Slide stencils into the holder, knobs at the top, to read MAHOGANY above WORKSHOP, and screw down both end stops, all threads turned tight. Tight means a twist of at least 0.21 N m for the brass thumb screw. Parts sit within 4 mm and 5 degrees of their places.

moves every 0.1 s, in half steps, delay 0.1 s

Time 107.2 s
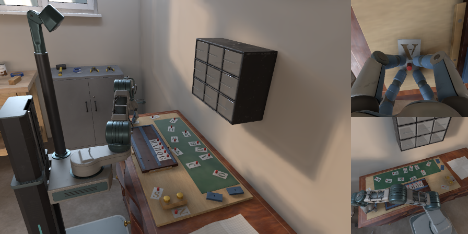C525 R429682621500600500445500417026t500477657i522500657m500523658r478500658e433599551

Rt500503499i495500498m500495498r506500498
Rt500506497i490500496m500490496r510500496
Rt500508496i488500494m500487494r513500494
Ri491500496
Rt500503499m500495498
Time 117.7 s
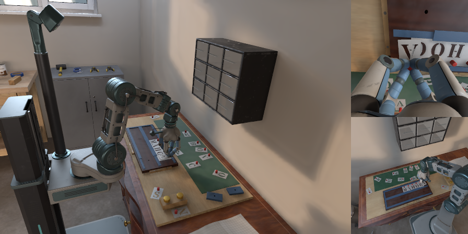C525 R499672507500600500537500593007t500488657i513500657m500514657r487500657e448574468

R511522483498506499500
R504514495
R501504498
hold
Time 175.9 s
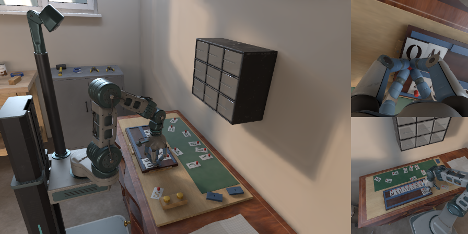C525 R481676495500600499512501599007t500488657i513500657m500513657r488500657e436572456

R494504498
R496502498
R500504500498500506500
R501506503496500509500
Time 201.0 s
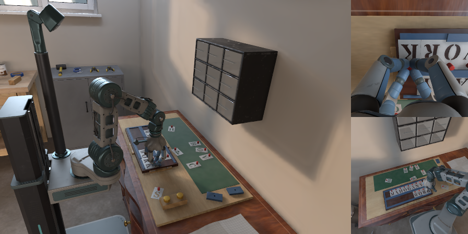C525 R480678496499600500541500591007t500488657i512500657m500513657r487500657e436571457

R487500538
R485500541
R485500537
R490500524
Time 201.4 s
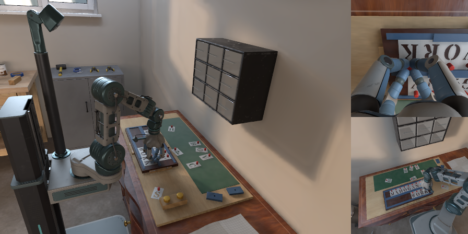C525 R478678503499600499541501591007t500488657i512500657m500513657r487500657e438571460

R495500513t500506497i490499495m500492496r509499496
R498498504t500502499i497500499m500497499r503500499
Rt500499500i501500500m500501500r499500500
R500498500t500497500i503500500m500503500r497500500
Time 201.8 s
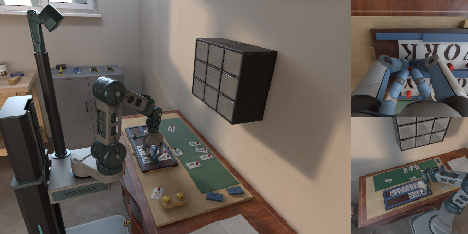C525 R476678506499600499540501591007t500487657i513500658m500514657r486500658e439572461

Rt500495500i505500500m500505500r495500500
Rt500491499i510500499m500509499r491500499
Rt500493500i508500500m500506500r494500500
Ri505500500
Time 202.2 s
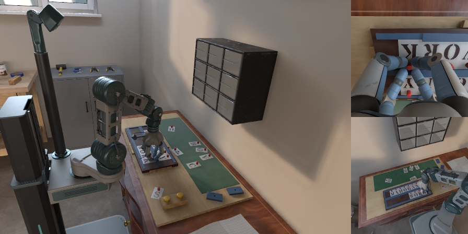C525 R476678506499600500541501591021t500480657i520500657m500520657r480500657e438571461

R501496498i501500500
R502482496
R503468486500498500500
R509466458500486500500
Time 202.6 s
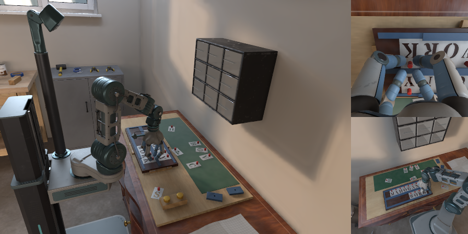C525 R477675505499600500540501591026t500478657i523500658m500522657r478500658e438571460

R516474429500472500500
R520488409500456500500
R523496401500442500500
R524500400500434500500
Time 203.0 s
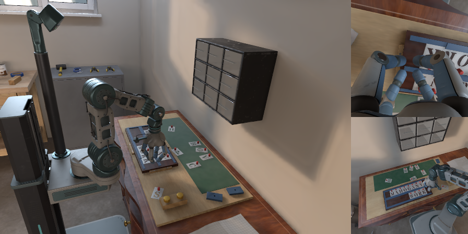C525 R480671490499600500517500599026t500478657i522500657m500522657r478500658e431571452

R522500399501432498500
R522500399501434498500
R523500401499436497500
R523506408498446499500
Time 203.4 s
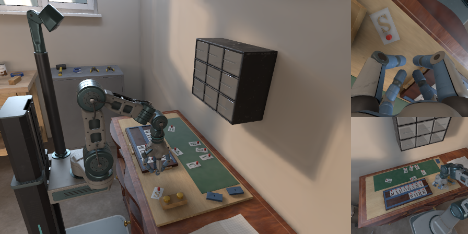C525 R485671469499600501470499595026t500478657i522500657m500522657r478500658e426571447

R518514421498458499500e505504483
R511522448499474497500
R504526474499488497500
R503520493498496499500
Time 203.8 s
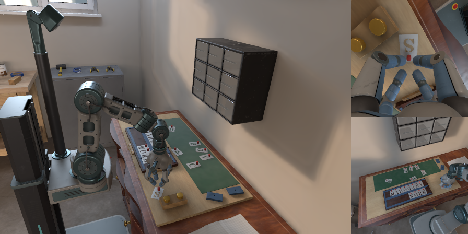C525 R488674454500600501446499584026t500478657i522500657m500522657r478500658e427572443

R503508499
hold
hold
hold
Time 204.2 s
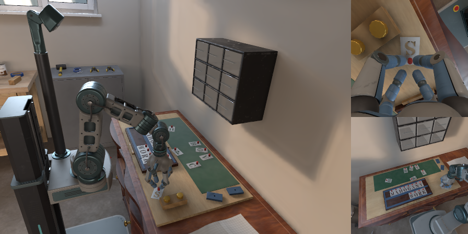C525 R488676454500600500445500583026t500478657i522500657m500522657r478500658e428572444

hold
R497518501
R497534501
R498532499
R500518500
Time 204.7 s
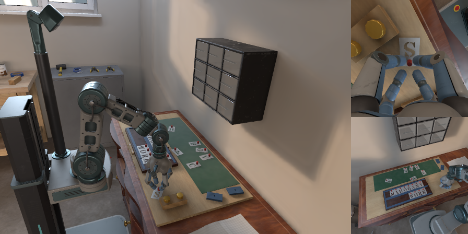C525 R488679454500600500445500584026t500478657i522500657m500522657r478500658e430572444

R498508499
R500502500
hold
Rt500505500i495500500m500496500r505500500
hold
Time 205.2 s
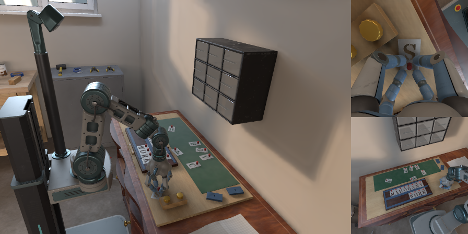C525 R488682454500600500445500584026t500478657i522500657m500522657r478500658e431573444

Rt500505500i495500500m500496500r505500500
Rt500505500i495500500m500496500r505500500
Rt500505500i495500500m500496500r505500500
Rt500505500i495500500m500496500r505500500
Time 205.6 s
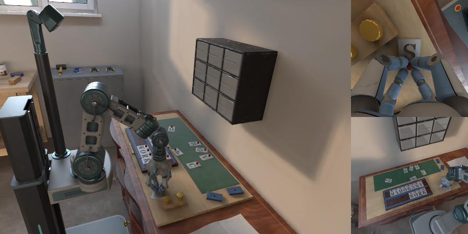C525 R488682454500600500445500584016t500483658i517500658m500518657r483500658e431573444

Rt500505500i495500500m500496500r505500500
Rt500501500i499500500m500496501r501500500
Rt500503498i496500497m500497498r504500497
Rt500506497i491500495m500493496r509500495
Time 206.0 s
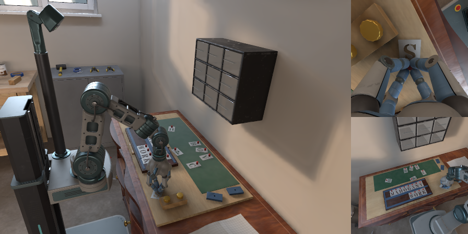C525 R488682454500600500445500584009t500487658i514500659m500515658r486500659e431573444

Rt500509495i487500493m500489493r514500493
Ri487500493r513500493
Rm500489494
hold
